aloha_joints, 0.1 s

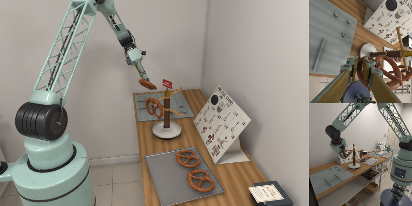R joints 24 44 92 -36 68 -104, 636 -475 249, -48 -38 -79, -84 -6 54, 16. Torso joints 155. Base. Camera -793 -341 862, 88 -11 -47, -13 -99 -2
[0.425, 0.763, 1.603, -0.621, 1.194, -1.811, 0.09, 0.155, 0.000, 0.000, 0.000]

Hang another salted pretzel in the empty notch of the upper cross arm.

[0.484, 0.814, 1.450, -0.547, 1.283, -2.063, 0.00, 0.155, 0.000, 0.000, 0.000]
